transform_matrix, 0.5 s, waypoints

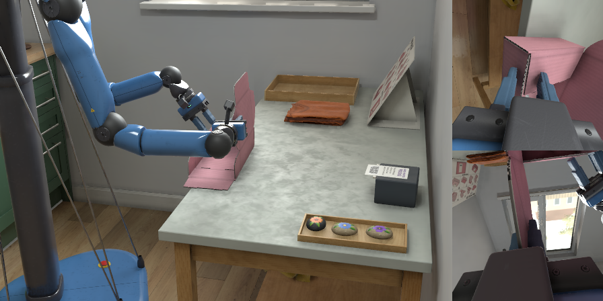R 563 -171 923, 40 92 -2, -91 40 -8, 7. L 502 32 831, 56 -23 -80, 73 -31 60, 35. Base. Camera 269 -1942 1530, 13 92 -37, 99 -15 -3
right matrix: 0.062 -0.914 0.401 0.563 -0.054 0.399 0.916 -0.171 -0.997 -0.079 -0.024 0.923; gripper: 0.007
left matrix: 0.389 0.734 0.557 0.502 0.921 -0.312 -0.231 0.032 0.004 0.603 -0.797 0.831; gripper: 0.035
base: 0.000 0.000 0.000

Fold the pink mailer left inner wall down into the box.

right matrix: 0.061 -0.914 0.400 0.563 -0.049 0.398 0.916 -0.170 -0.997 -0.076 -0.020 0.922; gripper: 0.000
left matrix: 0.692 0.604 0.395 0.503 0.701 -0.694 -0.167 0.042 0.173 0.392 -0.904 0.817; gripper: 0.070
